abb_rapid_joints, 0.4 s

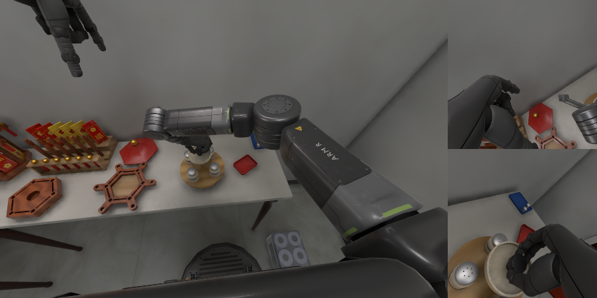R joints 85 -9 -100 68 66 -110 142, 470 49 165, 0 0 -100, 41 -91 0, 22, tips 23 28 124, 23 67 126, 6 62 125, -10 43 56, -22 42 51. L joints 107 46 -57 104 79 -110 52, 439 223 525, 0 0 -100, -100 0 0, 72, tips 15 12 123, 15 -105 124, 6 -43 74, -10 -40 66, -21 -39 60. Torso joints 347. Base. Head -6 50. Camera 72 -6 654, 63 -6 -78, -10 -99 0
T_ROB_R: MoveAbsJ [85.1,-9.5,-99.6,67.9,66.0,-109.8,141.6], vmax, fine, tool0;
T_ROB_R: g_MoveTo 21.5;
T_ROB_R: Set_thumb [22.7,28.3,124.2];
T_ROB_R: Set_index [22.9,67.4,125.7];
T_ROB_R: Set_middle [5.6,62.3,124.7];
T_ROB_R: Set_ring [-10.1,42.7,56.0];
T_ROB_R: Set_little [-21.9,41.9,50.9];
T_ROB_L: MoveAbsJ [106.5,46.3,-56.9,103.8,79.5,-109.9,51.6], vmax, fine, tool0;
T_ROB_L: g_MoveTo 71.6;
T_ROB_L: Set_thumb [15.1,12.3,123.0];
T_ROB_L: Set_index [15.0,-105.4,123.7];
T_ROB_L: Set_middle [5.9,-43.2,74.2];
T_ROB_L: Set_ring [-10.0,-39.9,66.0];
T_ROB_L: Set_little [-21.2,-38.9,60.1];
Set_torso [347.1];
Set_base [0.0,0.0,0.0];
Set_head [-5.7,50.2];

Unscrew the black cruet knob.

T_ROB_R: MoveAbsJ [85.7,-4.6,-100.3,78.3,59.3,-103.7,130.0], vmax, fine, tool0;
T_ROB_R: g_MoveTo 6.8;
T_ROB_R: Set_thumb [13.3,58.4,111.2];
T_ROB_R: Set_index [21.9,47.4,119.7];
T_ROB_R: Set_middle [5.1,49.9,119.8];
T_ROB_R: Set_ring [-10.6,42.2,56.4];
T_ROB_R: Set_little [-21.5,41.9,50.8];
T_ROB_L: MoveAbsJ [106.3,46.5,-57.0,104.0,79.4,-109.7,51.6], vmax, fine, tool0;
T_ROB_L: g_MoveTo 71.8;
T_ROB_L: Set_thumb [15.0,12.0,123.1];
T_ROB_L: Set_index [14.9,-105.7,124.2];
T_ROB_L: Set_middle [6.1,-43.1,74.1];
T_ROB_L: Set_ring [-10.1,-40.1,65.9];
T_ROB_L: Set_little [-20.6,-38.5,60.4];
Set_torso [348.3];
Set_base [0.1,0.0,0.0];
Set_head [-5.7,50.1];
